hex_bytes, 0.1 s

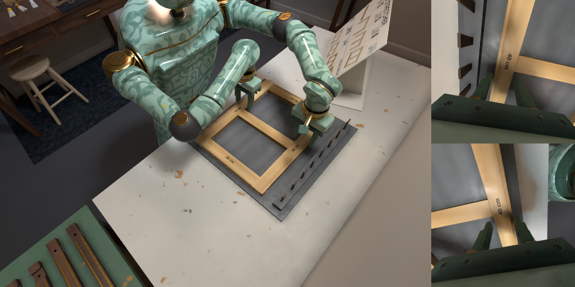R 59 647 630, 1 100 0, -71 1 70, 47. L 241 642 449, 1 100 -2, -70 2 72, 47. Base. Camera 688, -6 82 57, 100 7 0

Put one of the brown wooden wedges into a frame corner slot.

8A58017C78397FE747F0480F7FB78284B80590FA39800800800
